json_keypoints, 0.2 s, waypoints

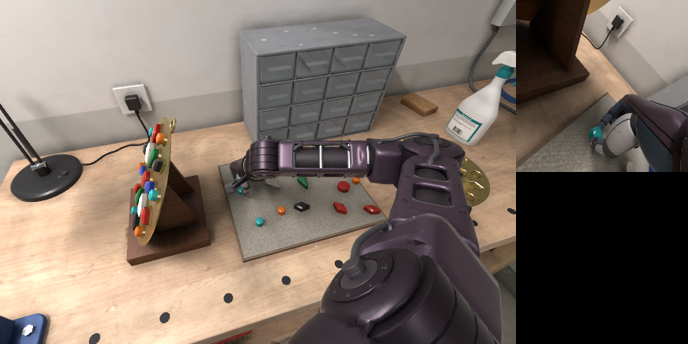R 448 -315 906, 0 0 -100, 97 -22 0, 6, tips 13 25 104, 13 51 105, 6 36 55, -8 34 49, -18 33 45. Base. Head -43 46. Camera 109 -58 1408, 51 -47 -72, -68 -73 0
{"arm": {"points": [447.7, -314.7, 1026.3, 434.8, -312.1, 906.3, 460.5, -318.0, 906.3], "thumb": [12.7, 24.5, 103.9], "index": [13.1, 50.5, 104.9], "middle": [5.7, 36.5, 54.5], "ring": [-8.1, 33.6, 49.3], "little": [-18.0, 33.3, 44.7]}, "base": [0.0, 0.0, 0.000], "head": [-0.751, 0.805]}

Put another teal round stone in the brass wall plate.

{"arm": {"points": [429.7, -358.7, 1064.3, 415.4, -355.6, 944.8, 435.1, -358.9, 944.0], "thumb": [13.6, 38.5, 99.6], "index": [15.1, 37.3, 100.3], "middle": [5.6, 36.9, 53.7], "ring": [-8.5, 35.0, 47.3], "little": [-17.9, 34.3, 43.0]}, "base": [0.2, 0.4, 0.001], "head": [-0.749, 0.805]}
